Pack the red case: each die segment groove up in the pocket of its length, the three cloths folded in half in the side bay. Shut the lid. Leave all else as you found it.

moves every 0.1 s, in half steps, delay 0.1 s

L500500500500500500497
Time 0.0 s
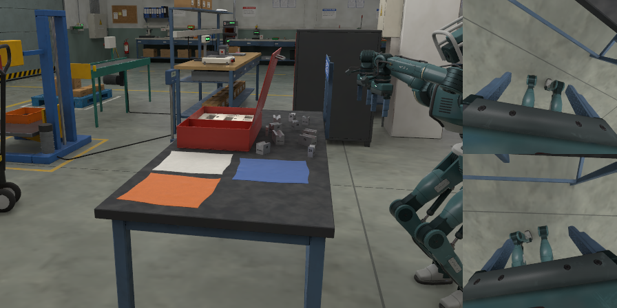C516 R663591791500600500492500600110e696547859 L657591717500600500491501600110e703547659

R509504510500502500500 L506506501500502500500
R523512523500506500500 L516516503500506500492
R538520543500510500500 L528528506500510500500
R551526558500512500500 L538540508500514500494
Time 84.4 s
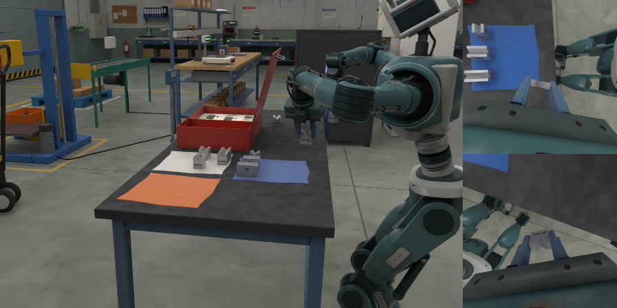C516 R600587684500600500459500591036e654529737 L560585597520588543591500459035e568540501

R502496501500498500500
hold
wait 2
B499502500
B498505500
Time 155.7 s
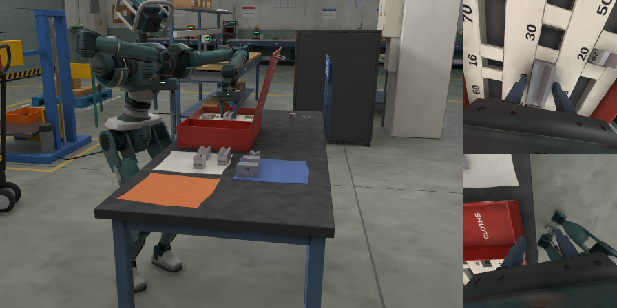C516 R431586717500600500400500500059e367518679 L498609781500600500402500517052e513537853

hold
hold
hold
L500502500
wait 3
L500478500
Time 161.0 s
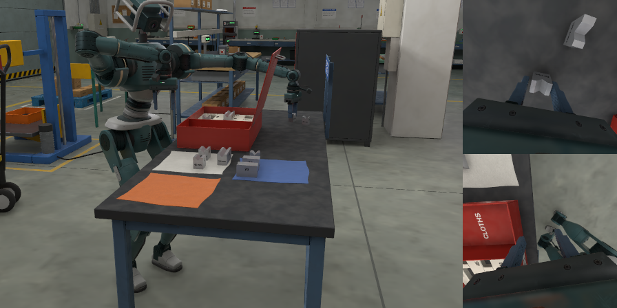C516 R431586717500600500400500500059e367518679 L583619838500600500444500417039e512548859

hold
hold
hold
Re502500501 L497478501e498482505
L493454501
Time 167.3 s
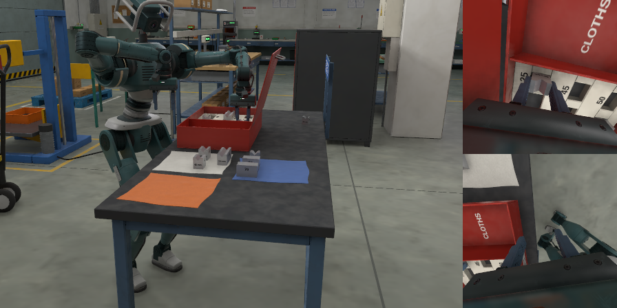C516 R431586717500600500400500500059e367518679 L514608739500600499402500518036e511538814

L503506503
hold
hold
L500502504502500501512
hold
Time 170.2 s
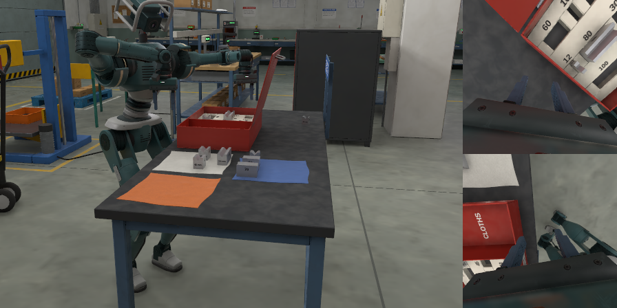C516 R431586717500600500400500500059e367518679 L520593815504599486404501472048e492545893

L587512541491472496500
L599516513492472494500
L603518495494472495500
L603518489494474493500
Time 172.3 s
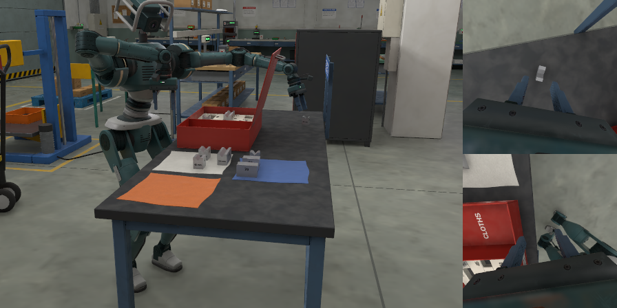C516 R431586717500600500400500500059e367518679 L594607820531593479443500418045e511543864

L516540489
L514538489
L510530491500502500500
L507522494
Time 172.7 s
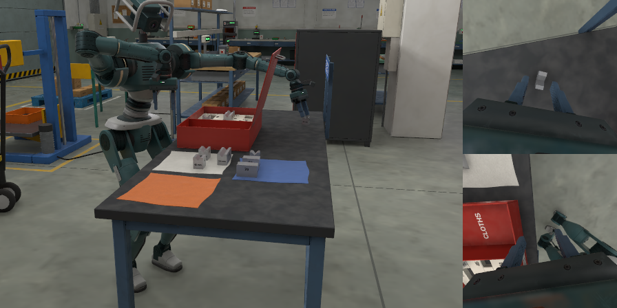C516 R431586717500600500400500500059e367518679 L597615818531593479443500418045e513547858

L506514496
L505506498
hold
L500500500
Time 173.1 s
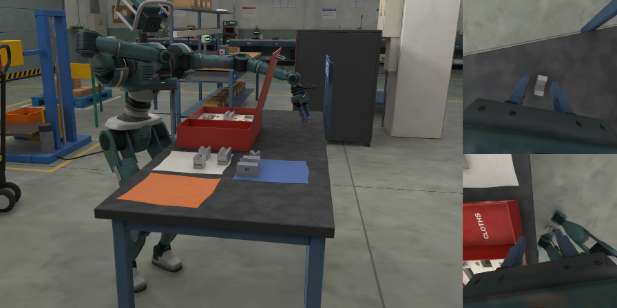C516 R431586717500600500400500500059e367518679 L598618817530593479442500418045e513549855

L498500499500500500460
L500500500500500500460
L500500500500500500460
Le501494498
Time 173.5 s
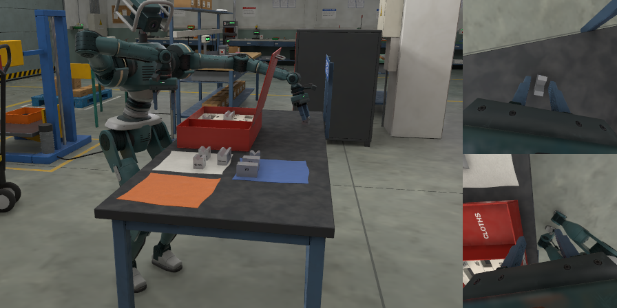C516 R431586717500600500400500500059e367518679 L598618817530593479442500418037e513549855

hold
hold
hold
hold
L490480502
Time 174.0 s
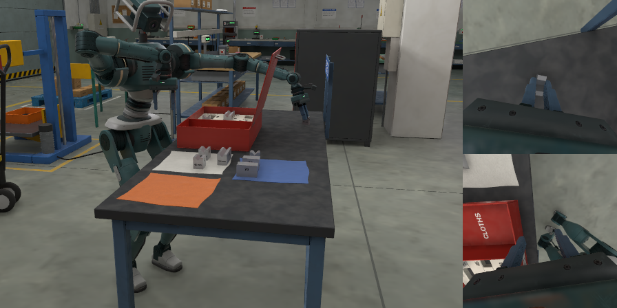C516 R431586717500600500400500500059e367518679 L598618817530593479442500418016e513549855

L479458504
L461432509
L442422512498498499500
L422434513498494499500
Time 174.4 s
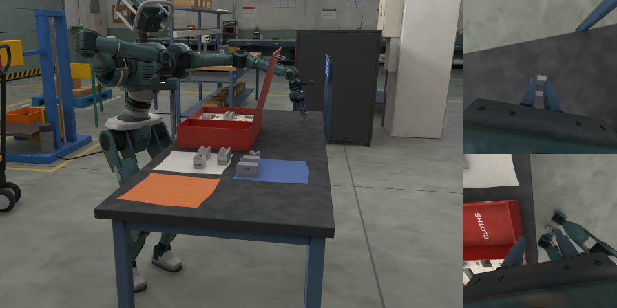C516 R431586717500600500400500500059e367518679 L594610817531593479442500418016e511544863

L408456516500492500500
L400472517500492500500
L400476519499492502500
L398478518499490502500
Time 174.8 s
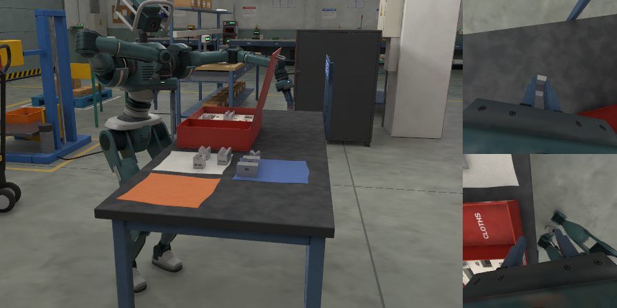C516 R431586717500600500400500500059e367518679 L576600821533592480447501415016e502542882

L398478518501490503500
L398478518502490501500
L398478518500490500500
L396480517499490502500e449532541
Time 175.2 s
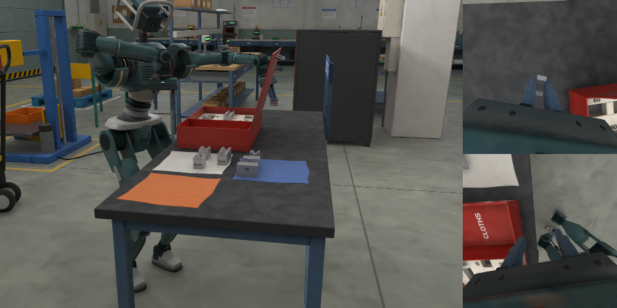C516 R431586717500600500400500500059e367518679 L554595824534593483453501412016e491546895

L396480517499490502500e452538533
L398480507501490503500
L402480494501488503500
L422486459501488503500
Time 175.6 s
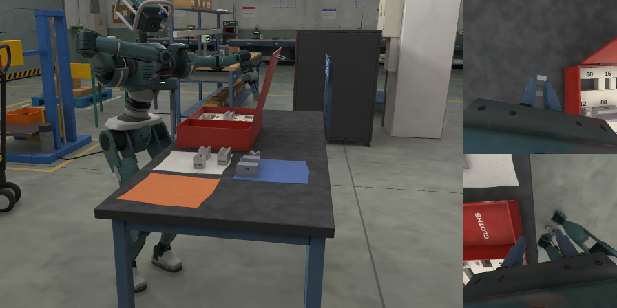C516 R431586717500600500400500500059e367518679 L532590827535592485459500409016e481553902

L448492424500488500500
L467498402500488500500
L477500395499488502500
L481500395499488502500
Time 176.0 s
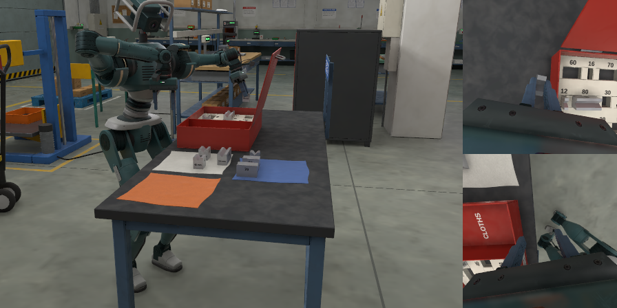C516 R431586717500600500400500500059e367518679 L520588813536592488468501405016e492545894

L482498398499488502500e568438386
L482498398499490502500e555442382
L484500399498490499500
L490514404498490499500
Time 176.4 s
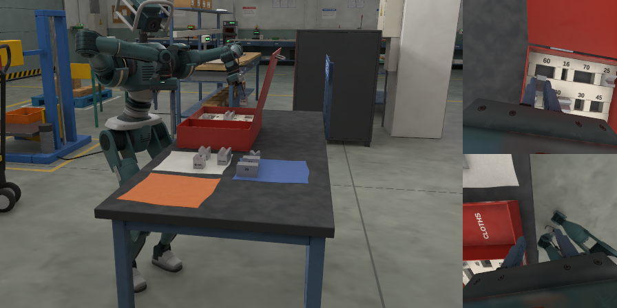C516 R431586717500600500400500500059e367518679 L516588792536593492476501403016e507532870

L503528414499492502500
L516540444499496502500
L526546476498498499500
L526542496
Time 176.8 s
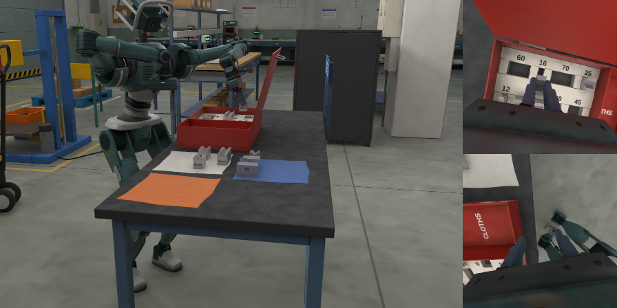C516 R431586717500600500400500500059e367518679 L516593775536593494482501402016e513530850

L520530500
L511514500
hold
L500500500
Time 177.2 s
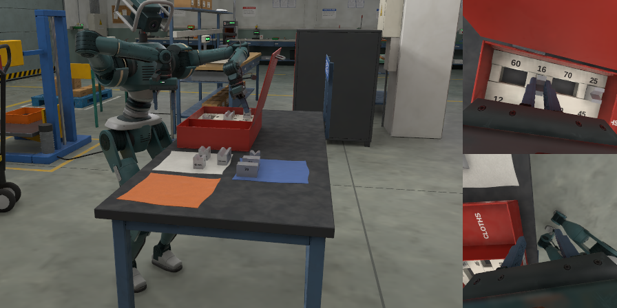C516 R431586717500600500400500500059e367518679 L521601773537593493483500402016e513533849

hold
hold
L500500500
L498502499e499492497
L498508499500502500500
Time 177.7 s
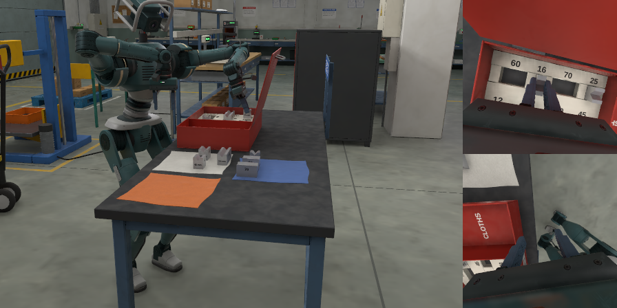C516 R431586717500600500400500500059e367518679 L521601773537593493483500402016e513533849

L499510497
L500510500
L500510500
L500508500
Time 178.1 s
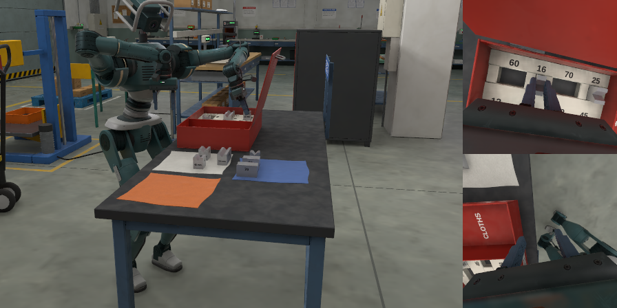C516 R431586717500600500400500500059e367518679 L521603773537593493482500402016e513533849

L500508500
L500506500
L500504500
hold
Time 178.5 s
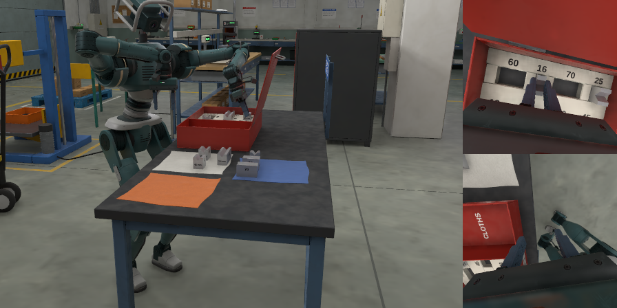C516 R431586717500600500400500500059e367518679 L521605773537593493482500402016e514534848

hold
hold
L500500500
L500504500
L498506499
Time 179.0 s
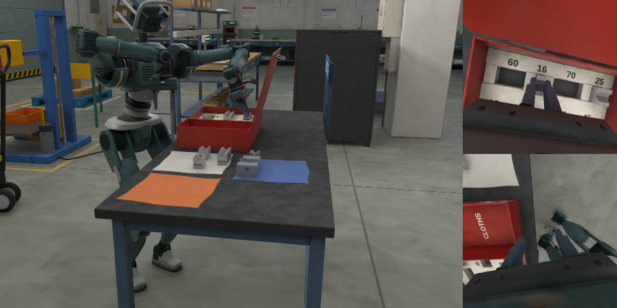C516 R431586717500600500400500500059e367518679 L521606773537593493482500402016e514534848

L498506499
L499508502
L499508502
L500506500
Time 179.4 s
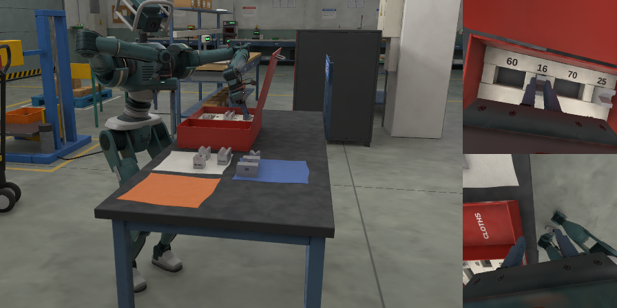C516 R431586717500600500400500500059e367518679 L521607773537593493482500402016e514535848

L500504500502500501500
hold
hold
L500506500500500500518
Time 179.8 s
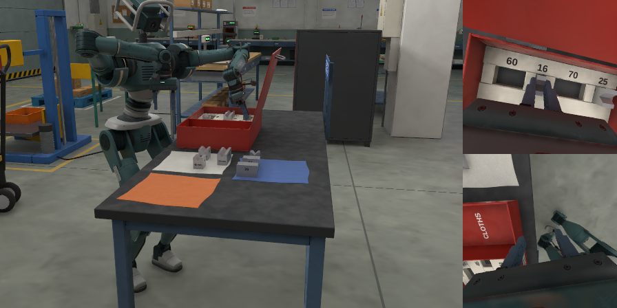C516 R431586717500600500400500500059e367518679 L520608773537593494482501402016e514535847

hold
hold
hold
hold
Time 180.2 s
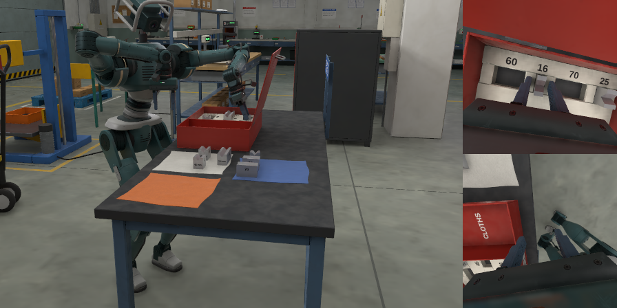C516 R431586717500600500400500500059e367518679 L521608773537593494482501402034e514536847

hold
L495478502
L488456503
L477440507502506501500
L473442512504512502503
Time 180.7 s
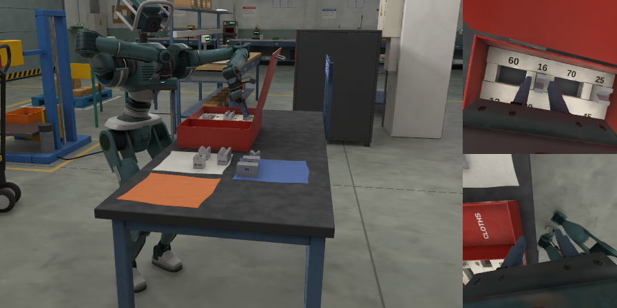C516 R431586717500600500400500500059e367518679 L520605773537593494482500402034e514534848

L477460512505522502500e492476518
L485482509506530505500e494486519
L488492508508534506500
L488496508508536506504
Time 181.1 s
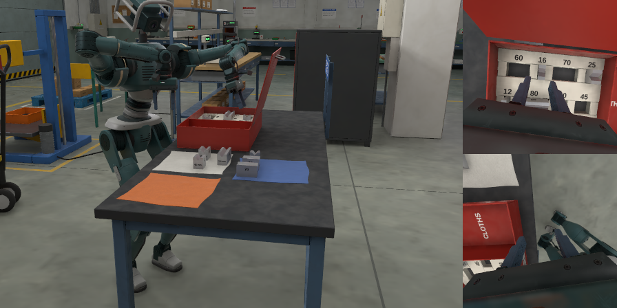C516 R431586717500600500400500500059e367518679 L515595775534594491467503406037e512530852

L487496510508536506500
L484498511508534506500
L486498511508534506500
L486498511508536506504
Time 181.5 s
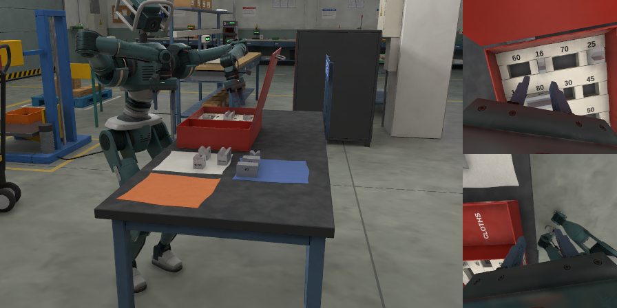C516 R431586717500600500400500500059e367518679 L512594777527596489444507418041e511530856

L486498511506534505500
L486500511506534505500
L486500511508534506500
L486500511509534504504
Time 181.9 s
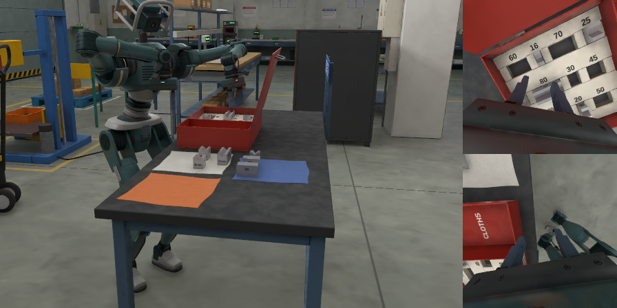C516 R431586717500600500400500500059e367518679 L509594780521597488427508433045e511531860

L485498513509534504500e496492509
L485498513508536506500
L485498513508536506500
L485500513508534506504
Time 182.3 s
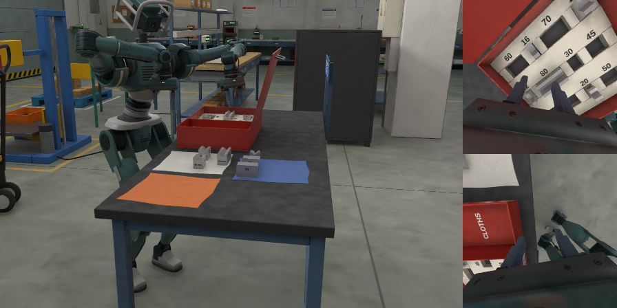C516 R431586717500600500400500500059e367518679 L506594782514598490411508454049e510531862

L485498513508534506500
L485498513508536506500
L485498513508536506500
L487498514508534506504
